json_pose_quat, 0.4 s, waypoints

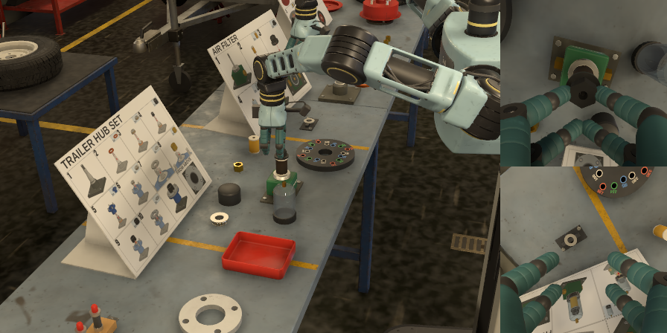R 453 -377 219, 0 0 -100, 69 72 0, 46, tips 19 -31 131, 19 31 131, -19 31 131, -19 -31 131. L 509 -16 124, 0 0 -100, -1 100 0, 18, tips 18 16 130, 19 -18 130, -19 -6 127, -19 5 127. Base. Camera 340 1417 904, 14 -86 -50, -99 -14 -4
{"right": {"position": [0.453, -0.377, 0.219], "rotation": [0.003, 0.375, 0.927, -0.001], "gripper": 0.046, "thumb": [0.019, -0.031, 0.131], "index": [0.019, 0.031, 0.131], "middle": [-0.019, 0.031, 0.131], "ring": [-0.019, -0.031, 0.131]}, "left": {"position": [0.509, -0.016, 0.124], "rotation": [0.001, 0.003, -1.000, 0.000], "gripper": 0.018, "thumb": [0.018, 0.016, 0.130], "index": [0.019, -0.018, 0.130], "middle": [-0.019, -0.006, 0.127], "ring": [-0.019, 0.005, 0.127]}, "base": [0.000, 0.000, 0.000]}

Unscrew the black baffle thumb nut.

{"right": {"position": [0.453, -0.378, 0.219], "thumb": [0.019, -0.032, 0.131]}, "left": {"position": [0.509, -0.015, 0.125], "rotation": [0.001, 0.055, -0.998, 0.000], "gripper": 0.028, "thumb": [0.018, 0.023, 0.131], "index": [0.019, -0.024, 0.131], "middle": [-0.019, -0.012, 0.128], "ring": [-0.019, 0.011, 0.127]}}
